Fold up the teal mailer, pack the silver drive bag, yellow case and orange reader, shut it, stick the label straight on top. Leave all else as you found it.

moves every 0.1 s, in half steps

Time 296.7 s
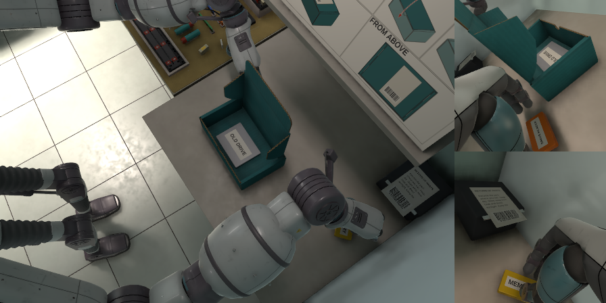C570 R561719282503600506591500459018t522539653i530577654m506578654e440690227 L499720384508600504458500591083t521494653i530390655m506391654e381692424

R502508502494494502500t500489500i500511500m500511500
R502510502494494502500t500489500i500511500m500511500
R502510502494494502500t500489500i500511500m500511500
R500510502494492500500t500489500i500511500m500511500
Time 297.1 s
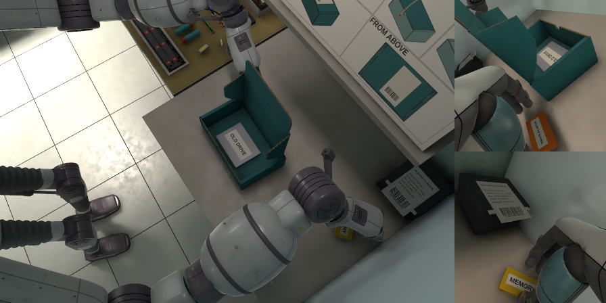C570 R561721282501600502593499463046t521526653i530591654m506592654e441689227 L499720384508600504458500591083t521494653i530390655m506391654e381692424

R502508502494492500500t500492500
R500510502494494502500
R500512502494494502500m500501500
R500518502
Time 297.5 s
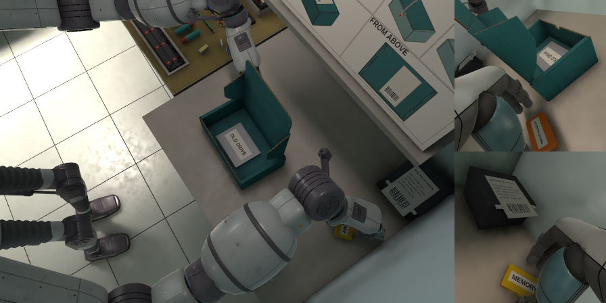C570 R562724282501600497595499468057t521520653i530597654m506597654e441689227 L499720384508600504458500591083t521494653i530390655m506391654e381692424

R500522500t500504500i500497500m500497500
R500522500i500495500m500495500
R500516500t500501500i500499500m500499500
R500508500t500504500i500498500m500499500
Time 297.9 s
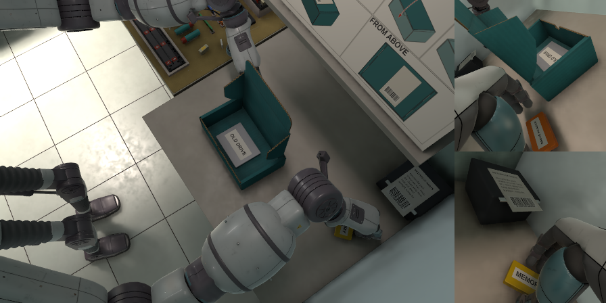C570 R562728282501600497595499468051t521522653i530594654m506594654e440690228 L499720384508600504458500591083t521494653i530390655m506391654e381692424

Rt500500501m500499500
Rt500503500i500495500m500495500
Rt500506500i500493500m500492500
R500504500t500510500i500490500m500490500
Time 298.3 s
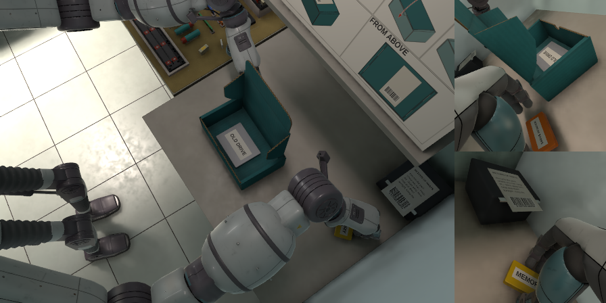C570 R562728282500600498595499468043t521525653i530588654m506588654e440690228 L499720384508600504458500591083t521494653i530390655m506391654e381692424

Rt500512500i500489500m500489500
Rt500504500
Rt500505498i500499499m500500499
Rt501512497i500497498m500500498
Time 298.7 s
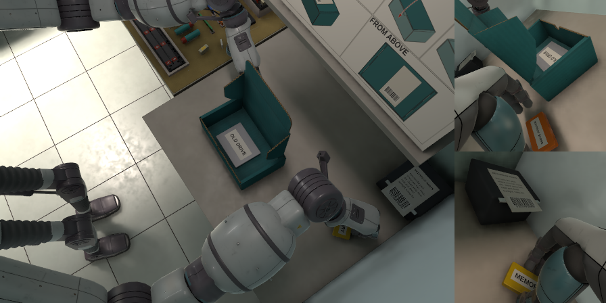C570 R562727282501600498595499468038t521525654i530583655m506583655e440690228 L499720384508600504458500591083t521494653i530390655m506391654e381692424

Rt501517496i500495498m500499498
Rt501515497i500493498m500497499
Rt501515497i500491498m500494499
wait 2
R500496500
R500486500
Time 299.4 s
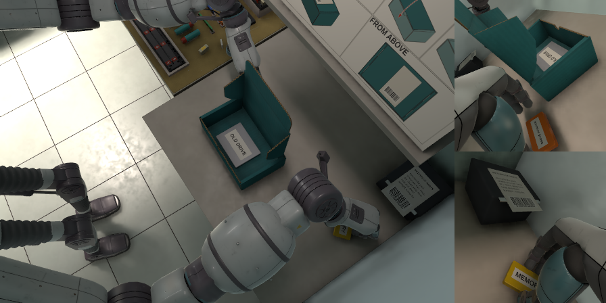C570 R561727282501600497595499468036t521528653i530585654m506585655e440690228 L499720384508600504458500591083t521494653i530390655m506391654e381692424

R500476500
R500470500
R500466500
R502468500
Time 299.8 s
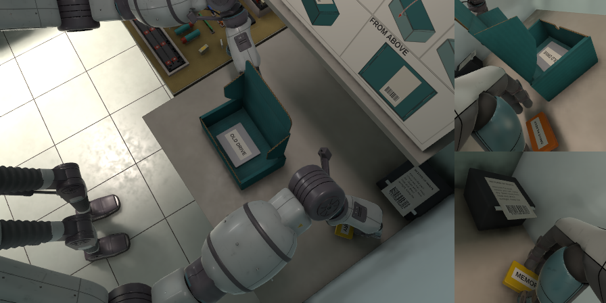C570 R561721282501600497595499468036t521528653i530585654m506585655e441688227 L499720384508600504458500591083t521494653i530390655m506391654e381692424

R502480500
hold
hold
hold
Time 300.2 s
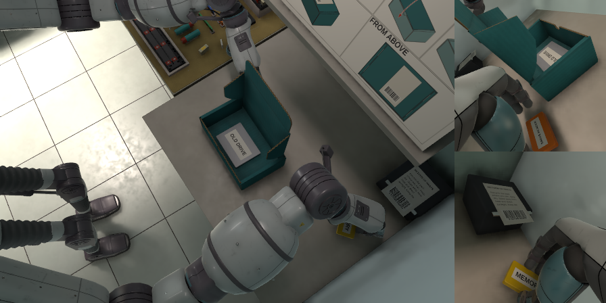C570 R562719282501600497595499468036t521528653i530585654m506585655e442688228 L499720384508600504458500591083t521494653i530390655m506391654e381692424

R450488506504502496500e474516466
R402474514508504490500e448532440
R382468514510504488500e438538436
R382466514512506490500e440534446
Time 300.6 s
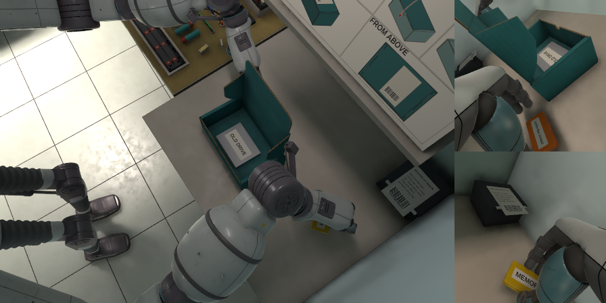C570 R542713285508600503594493466036t521528653i530585654m506585655e433693218 L499720384508600504458500591083t521494653i530390655m506391654e381692424

R382472518512506492500e442532454
R384472518510504492500
R384474520510504492500
R384474526510504492500
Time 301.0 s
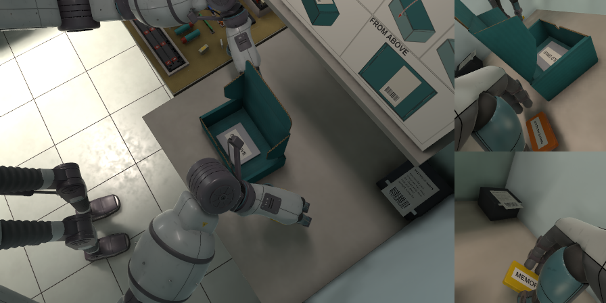C570 R517707289517598511592489461036t521528653i530585654m506585655e420700208 L499720384508600504458500591083t521494653i530390655m506391654e381692424

R394478546508504494500e468526504
R408486570e490526532
R426494592e508528562
R436500604500500502500e514532580
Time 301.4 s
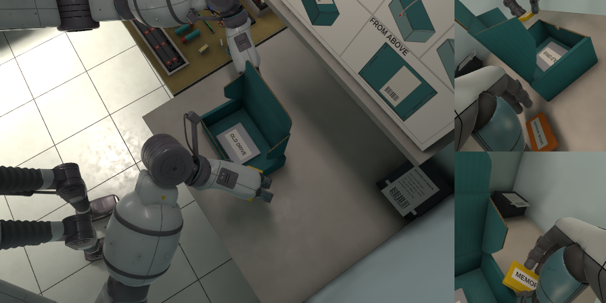C570 R499704305520597514591487460036t521528653i530585654m506585655e416706214 L499720384508600504458500591083t521494653i530390655m506391654e381692424

R438500606e516530588
R440502604498500502500e516526592
R460502596494500508500e526512598
R484506584492500516500e528506602
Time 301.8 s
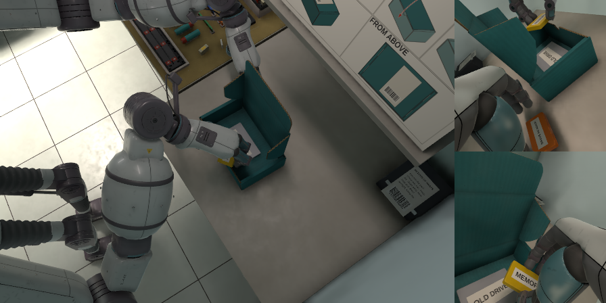C570 R488705326516598511591490460036t521528653i530585654m506585655e420711234 L499720384508600504458500591083t521494653i530390655m506391654e381692424

R506512562490498518500e500522610
R516518542490498516500e456548624
R518520528492500516500e438550630
R516528522492500514500e446534604
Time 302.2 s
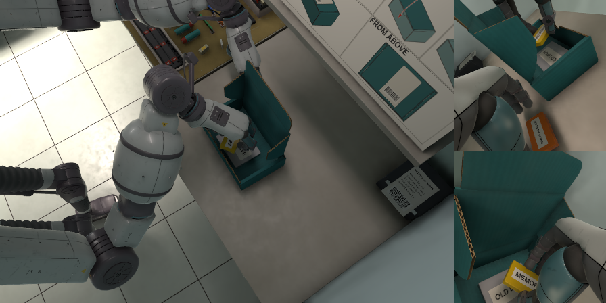C570 R491709335503600505592500461036t521528653i530585654m506585655e414718260 L499720384508600504458500591083t521494653i530390655m506391654e381692424

R512550514e460522548
R508564506e468518502
R506554498
R502534498
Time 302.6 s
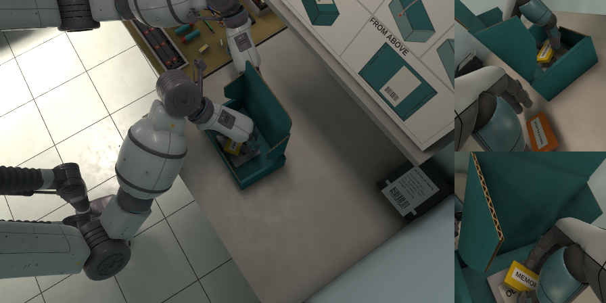C570 R493720336501600503592500461036t521528653i530585654m506585655e407722265 L499720384508600504458500591083t521494653i530390655m506391654e381692424

R500528500
R500524500t501509499i500494499m500496499
R500514500t500502500i500499500m500499500
Rt500499500i500501500m500501500
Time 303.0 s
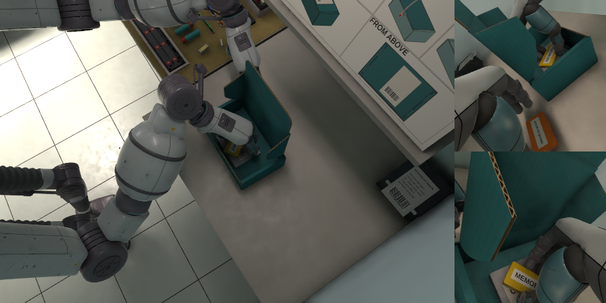C570 R493724337502600503592500461038t521527653i530585654m506585655e405723264 L499720384508600504458500591083t521494653i530390655m506391654e381692424

hold
Ri500501500m500501500
Rt500499500i500501500m500502500
Rt500497500i500504500m500504500
Rt500495500i500506500m500508500
Rt500496500m500508500
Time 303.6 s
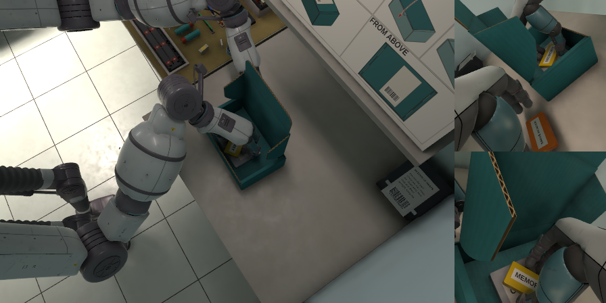C570 R492724337502600503592500461046t521524653i530590654m506590655e405724264 L499720384508600504458500591083t521494653i530390655m506391654e381692424

Rt500499500m500507500
hold
hold
hold
R498476498502500496500m501500500 L502522500494500506500
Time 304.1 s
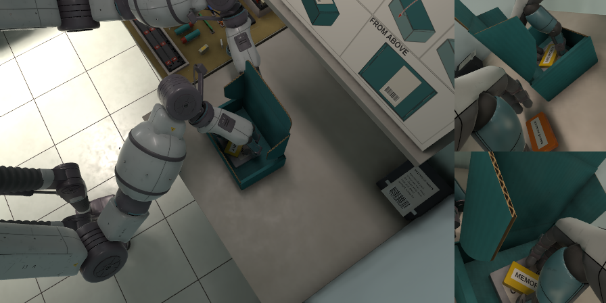C570 R492724337502600503592500461051t521523653i530592654m506596654e405724264 L499720384508600504458500591083t521494653i530390655m506391654e381692424

R498448498506500490500m501499500 L502542498488502512500t500496500m500502500
R494432494512500480500m500497500e498502484 L500540498t500495500i500504500m500505500
R486428488514498470500t500498500i500503500m500499500e488506464 L502524500498500502500t500493500i500505500m500507500
R470434474496490460500m500501500e492504432 L500510498t500492500i500508500m500508500
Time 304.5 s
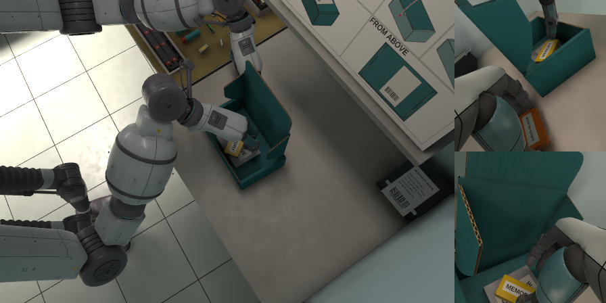C570 R492713336513599509592492461051t521523653i530592654m506595654e404724260 L499727384502600498459503591077t522490653i530392655m506394654e382693422

R464444458474482452500t500498500e500494398 L498504498t500490501i500509500m500509500
R488468434468478446500e496484358 Lt500488501i500511500m500511500
R520484412474478444500e486472326 Li500511500m500511500
R544498400480480446500e478456314 L502496498t500499500i500501500m500500499
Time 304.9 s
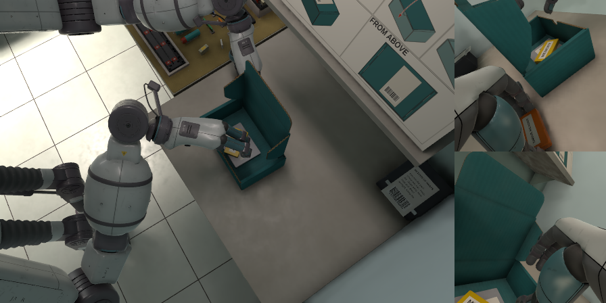C570 R490701322552585497583449480055t521521653i530595654m506596654e403721232 L499727384502600499459502591062t521485654i530402655m506403655e382693422

R560502398486480448500e474442320 L500486500t500493499i500503499m500501499
R576506404490482454500e480436348 L500464500t501486498i500505498m500502498
R586510412492486460500e490438382 L500450500t501485498i500508499m500504499
R598510424492486464500e500444416 L502460502t501484498i500510499m500507499
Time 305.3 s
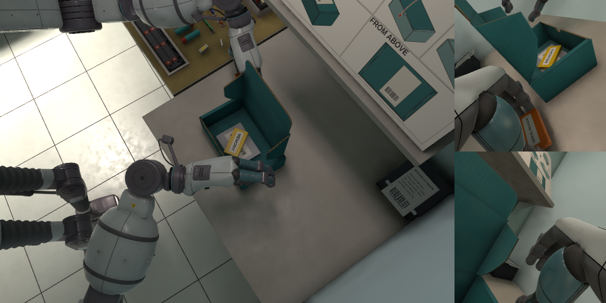C570 R507701302578562498562422495055t521521653i530595654m506596655e400708200 L499721384503600499459502591062t522484653i530402654m506402654e383691423

R596512436494488468500e506456444
R562510460496492480500 L500502500t500486499
hold
R502500498
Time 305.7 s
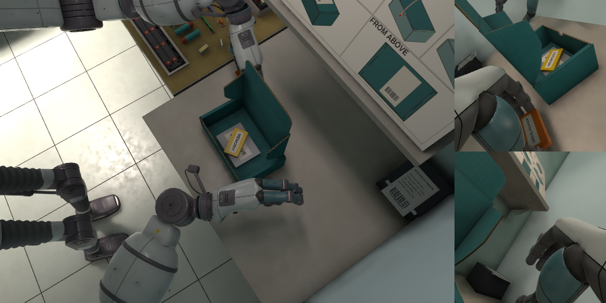C570 R521702293587550501550413501055t521521653i530595654m506596655e400702192 L499719384503600498459502591062t521484653i530402654m506403655e383691423

hold
R500500500
hold
hold
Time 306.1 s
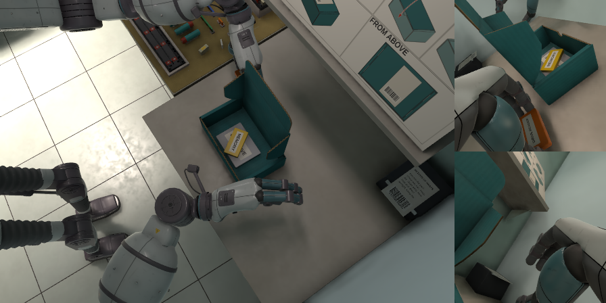C570 R521702293587550501550413501055t521521653i530595654m506596655e400702192 L499719384503600498459503591062t521485653i530403654m506403655e383691423

L502500498
hold
L500500500
hold
hold
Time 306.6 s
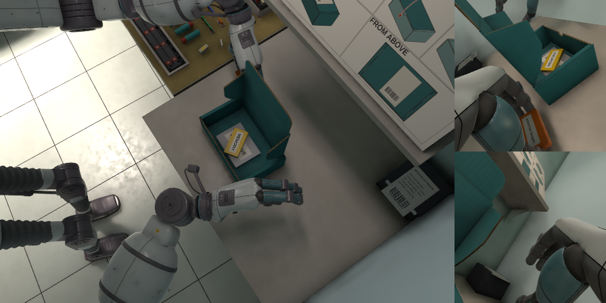C570 R521702293587550501550413501055t521521653i530595654m506596655e400702192 L499719384503600498459502591062t521485653i530403654m506403655e384691423

L472474530
L442452552
L416450524500494500500
L400466472500490502500
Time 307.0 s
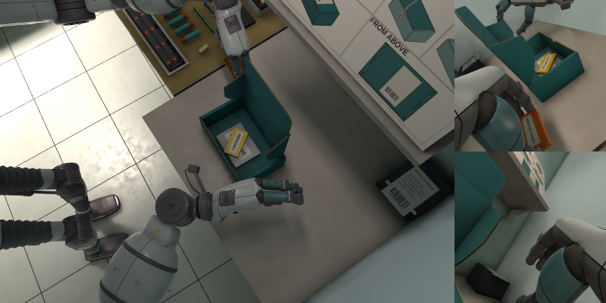C570 R521702293587550501550413501055t521521653i530595654m506596655e400702192 L489712390503600499457503590062t521485653i530403654m506403655e375692431

L394474444502490502500
L398476434502492502500
L412478422502492502500
L436480412500492504500
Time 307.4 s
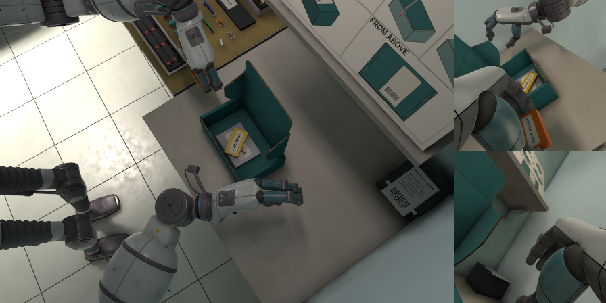C570 R521702293587550501550413501055t521521653i530595654m506596655e400702192 L468706376503600501451501587062t521485653i530403654m506403655e361698434

L484488400
L532496392
L558500390
L564500394500500500500
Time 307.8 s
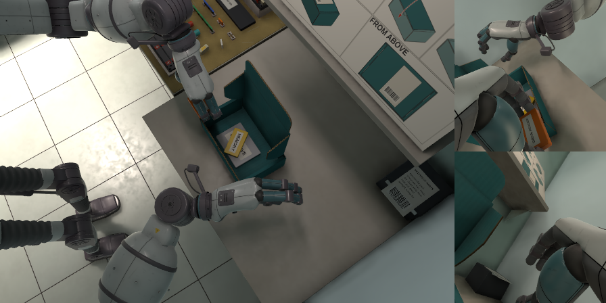C570 R521702293587550501550413501055t521521653i530595654m506596655e400702192 L469705356501600501449500586062t521485653i530403654m506403655e371701423

L564500396
L562502404
L564508438
L562520478
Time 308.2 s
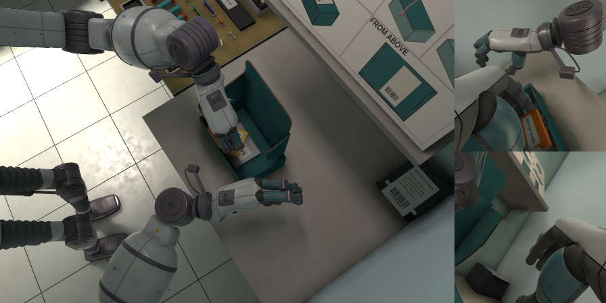C570 R521702293587550501550413501055t521521653i530595654m506596655e400702192 L483705335500600501449499586062t521485653i530403654m506403655e386698409

L546542504
L528558512
L512556512
L504544506
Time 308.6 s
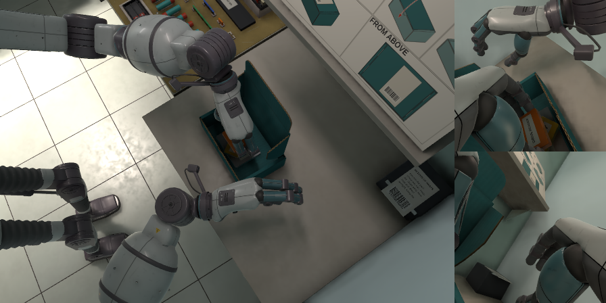C570 R521702293587550501550413501055t521521653i530595654m506596655e400702192 L492716335501600501449500586062t521485653i530403654m506403655e387699407

L500534502
L500528500t500488499i500507499m501504499
L500516502t500496500i500502500m500502500
Lt500501500i500499500m500499500
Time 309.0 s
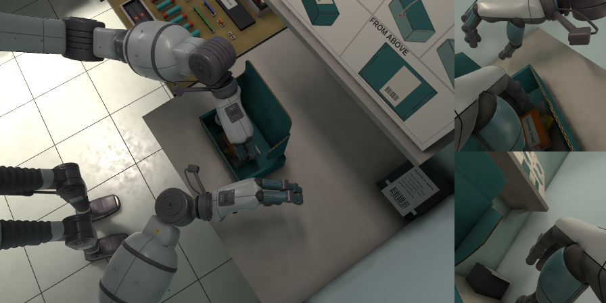C570 R521702293587550501550413501055t521521653i530595654m506596655e400702192 L492721335501600501449500586062t521485653i530403654m506403654e385701406

hold
Lt500501500i500499500m500499500
Li500499500m500499500
Lt500503500i500497500m500497500
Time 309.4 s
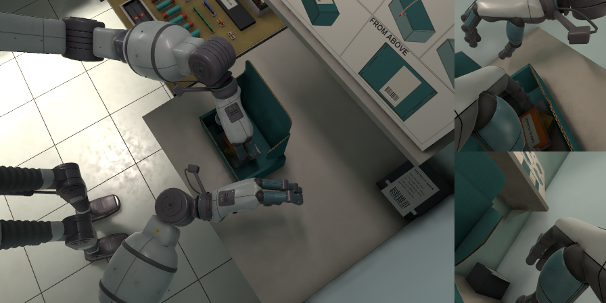C570 R521702293587550501550413501055t521521653i530595654m506596655e400702192 L492722336501600501449500586066t521487653i530401654m506401655e385702406

Lt500505500i500494500m500493500
Lt500504500m500494500
Lt500501500
hold
Lt500499500
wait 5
L500498500
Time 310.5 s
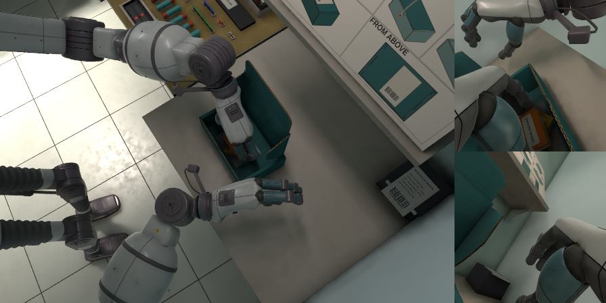C570 R521702293587550501550413501055t521521653i530595654m506596655e400702192 L492722336501600501449500586075t521490653i530395654m506395655e385702406

hold
hold
hold
L500476500
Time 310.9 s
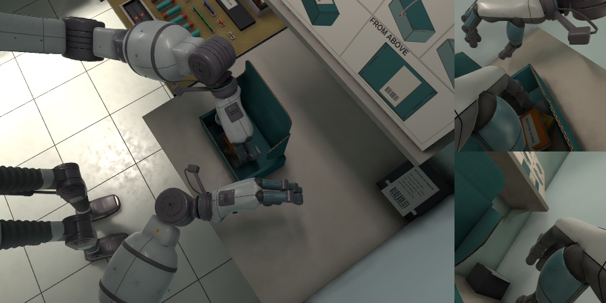C570 R521702293587550501550413501055t521521653i530595654m506596655e400702192 L492721336501600501449500586075t521490653i530395654m506395655e385701406

L498452500t500502500i500497500m500498500
L490438494498496502500t500505500i500494500m500494500
L474440484496492504500t500508500i500491500m500491500
L444454470492486508500t500510500i500490500m500490500e482518494
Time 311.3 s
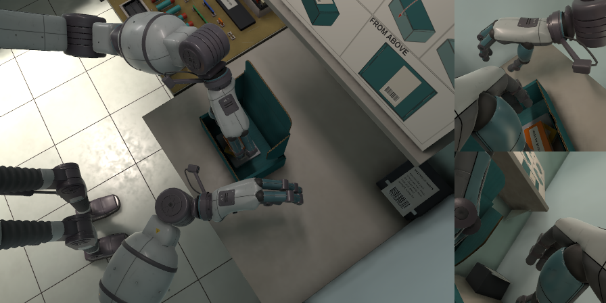C570 R521702293587550501550413501055t521521653i530595654m506596655e400702192 L489710334500600499446501584085t521494653i530389655m506389655e387699407

L416468468488480512500t501511500i500489500m500489500e458538496
L406482504486474516500t501512500i500489500m500489500
L412490552484470518500t500511499m500489500
L426496590482470518500t500510497i500490498m500489499
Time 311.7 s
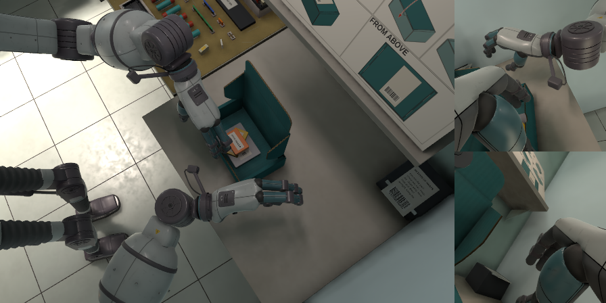C570 R521702293587550501550413501055t521521653i530595654m506596655e400702192 L470705334492599488431503573114t521509653i530375655m506375655e374707411

L436500604484474516500t500511496i500490496m500489497
L440502608486476516500t500511494i500488494m500489495
L442504606484474516500t500512493i500489493m500489493e408512546
L454508602476466516500t500511493i500488492m500489492e402520530
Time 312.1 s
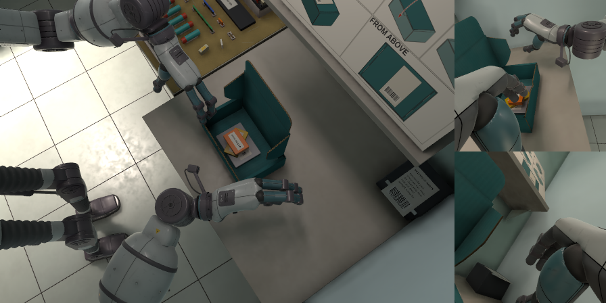C570 R521702293587550501550413501055t521521653i530595654m506596655e400702192 L455704359485594471416503554119t522524646i530361648m505360649e353711422

R496496506 L472514592468456514500t498509494i500491493m500491493e398528510
R480476536500494504500 L504524570456446508500t500506496i500494496
R460452566500488508500 L530530546446438502500
R450440580498486510500e530500522 L546536528442432500500
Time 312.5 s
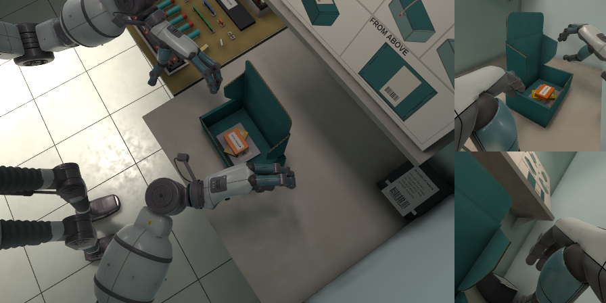C570 R515695303584553506553415504055t521521653i530595654m506596655e402703194 L458708371500577436401511513119t521531641i530353642m505353643e333720417

R450438582498486510500e538498528 L550538518442432500500
R452438580498484510500e538500534 L548536510442432498500
R452440582498484510500e538502540 L542536506446432498500e446550358
R450440582500484512500e542502548 L540538498456444498500e456528404
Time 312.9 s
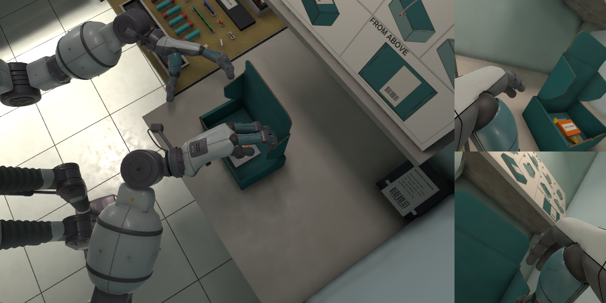C570 R504682321579560514558420512055t521521653i530595654m506596655e410703201 L469714372537545419408505461119t521531641i530353642m505353643e320733390

R454438582500484510500e546500554 L542536488468460498500e474510456
R474436576498486508500e554496562 L540540472484478500500e490500496
R502434568498490506500e558492568 L536542458e506498506
R532448554e554488562 L532530456e512498508
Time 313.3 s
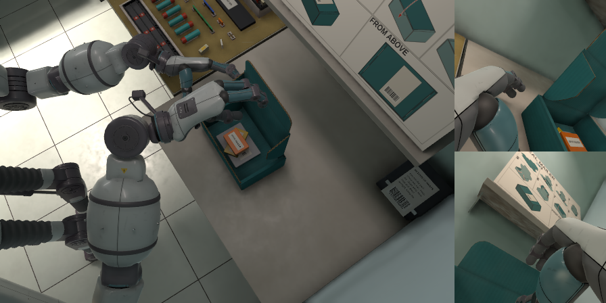C570 R500668337574564520561423518055t521521653i530595654m506596655e421703215 L478722366547536420414500449119t521531641i530353642m505353643e318733386

R550470540502498502500e542486548 L526512460e516498510
R536488520 L522502462e518500502
L520498466t500498501i500502501m500501501e518500500
R500500498 L512496476t500495503i500505504m500504504e512498502
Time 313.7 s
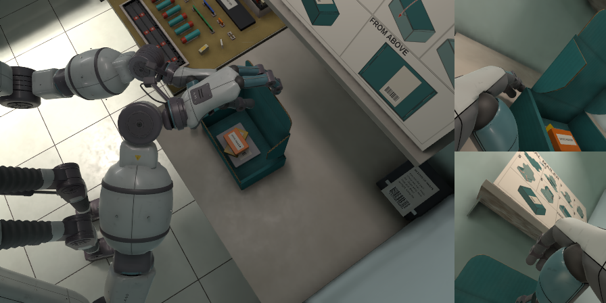C570 R506666341574565521562424518055t521521653i530595654m506596655e427701222 L483722358548536420414501449119t521531642i530354643m505353643e322733387

L504494490500500498500t500491505i500509506m500508506
Lt500489507i500511507m500510507
Li500511507m500511507
Lt500496503i500498499m500511506
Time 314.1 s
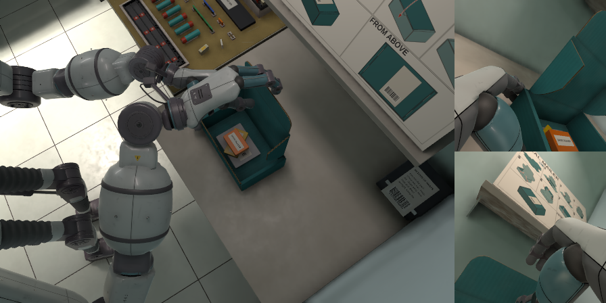C570 R506666341574564521562423517055t521521653i530595654m506596655e427701221 L483722358548536420414501449119t521523647i531361649m505365652e322733387

Lt500500499i499504501m500500499
Lt501488502i499514503m500502498
Lt501475505i499522506m500507499
R510504506 Lt501472506i499522505m500510501
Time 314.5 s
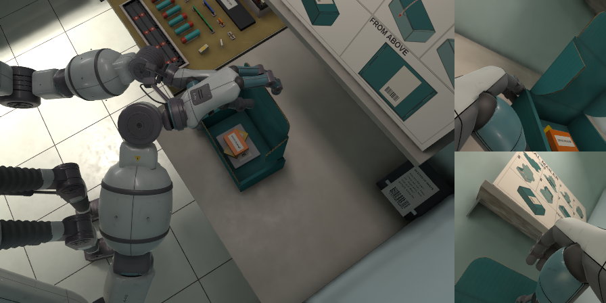C570 R506666341574564521562423517055t521521653i530595654m506596655e427701221 L483722358548536420414501449119t521518648i530366650m506367651e322733387

R528510512 Lt501473505i499525507m500513503
R534522514 Lt501470505i500525507m500513503
R526536510
R514544506500500498500e486512496 Lt500470504i500526506
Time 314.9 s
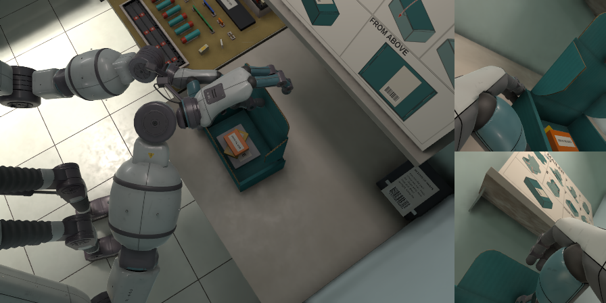C570 R512672344574564521562423517055t521521653i530595654m506596655e427702224 L483722358548536420414502449119t522517649i530366651m506368653e322733387

R508544504502500492500e482514494
R510540508504500488500
R516534512504500486500
R524528516506500480500t501499500
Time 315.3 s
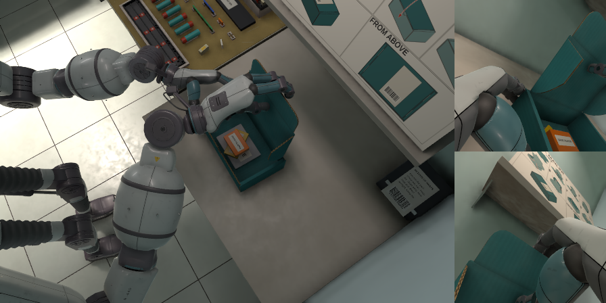C570 R515679346579557522555418515055t521520653i530596654m506596655e423706224 L483722358548536420414501449119t523516649i530365650m506367653e322733387

R530522520508500474500
R528526520508500470500
R526532518508500470500e472528522 Lt496472504m500515502
R514542510506500474500t501501500i500499500e472524512
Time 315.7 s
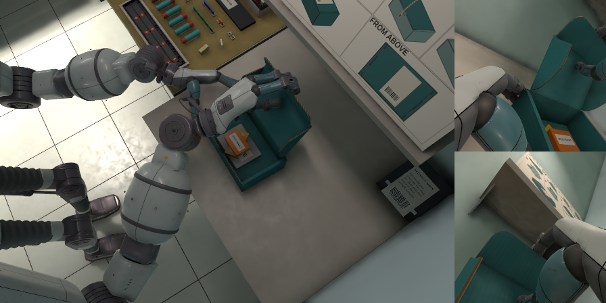C570 R520683349588539525538408511054t521523653i530599655m506596655e417711228 L483722358548536420414501449119t524516650i529364650m506366653e323733387

R496548498504500484500t501503500i500497500m500498500 Lt495472503i501528507
R482550488t500502500i500495499
R476550484502500496500i500494500
R474548484 Lt495473503
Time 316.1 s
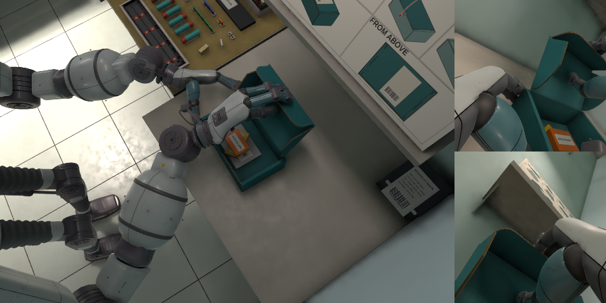C570 R517690347590534526533406510051t522527652i530597654m506600655e411715227 L482722357548536420414501449119t523515650i530364650m506366653e322733387

R476550484t500497500i500499500e474508478
R474524480498500510500t501505499i500492499m500492498
R474482474494502524500t502514498i499484498m500489498
R472446472490502534500t501511499i499487499m500492498e522472466
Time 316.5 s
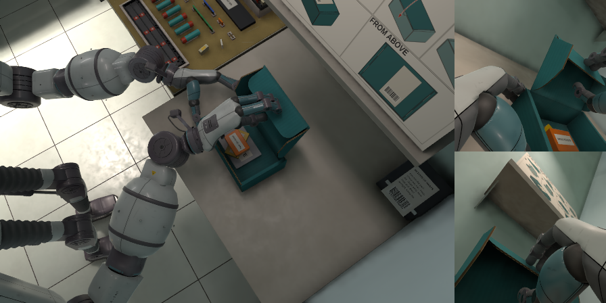C570 R510692342586544524543410512035t523536651i530591654m506592654e407715221 L483722358548536420414501449119t521516650i530363650m506365653e322733387

R472434474488500538500t500505499m500494499e544458470
R474434476488500540500t499487502i500501501m500500501e556454480
R478438482488500540500i500503501e562456496
R484438488490500540500t499490502e566456512
